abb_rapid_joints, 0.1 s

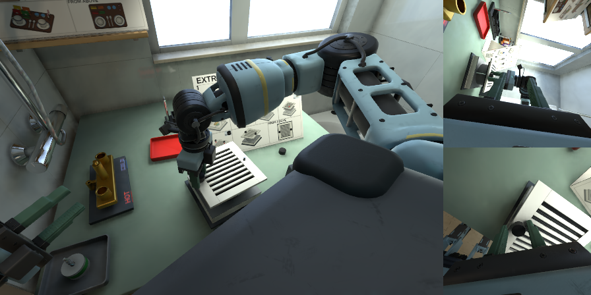R joints 110 49 -109 117 -89 77 -148, 395 -219 125, 0 0 -100, 58 -82 0, 40. L joints 64 54 -74 124 -101 -1 -104, 423 42 231, 40 -92 1, 0 1 100, 45. Torso joints 507. Base. Head -39 43. Camera 91 -52 557, 57 -46 -69, -63 -78 0
T_ROB_R: MoveAbsJ [110.4,48.8,-109.2,117.3,-89.1,76.5,-148.1], vmax, fine, tool0;
T_ROB_R: g_MoveTo 39.7;
T_ROB_L: MoveAbsJ [63.7,53.9,-74.4,123.6,-101.3,-1.0,-103.9], vmax, fine, tool0;
T_ROB_L: g_MoveTo 44.8;
Set_torso [507.0];
Set_base [0.0,0.0,0.0];
Set_head [-38.9,43.4];

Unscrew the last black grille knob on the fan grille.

T_ROB_R: MoveAbsJ [110.5,48.8,-109.2,117.4,-89.1,76.6,-147.5], vmax, fine, tool0;
